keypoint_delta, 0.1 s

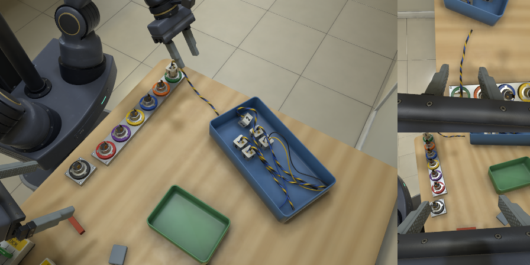R -267 537 213, 52 66 54, 70 2 -71, 110. L -29 612 610, 38 87 -32, -64 0 -77, 47. Camera 741, 0 85 53, 100 0 0

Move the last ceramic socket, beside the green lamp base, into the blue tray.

R500500500500501499500500499 L458504523509501507499500515
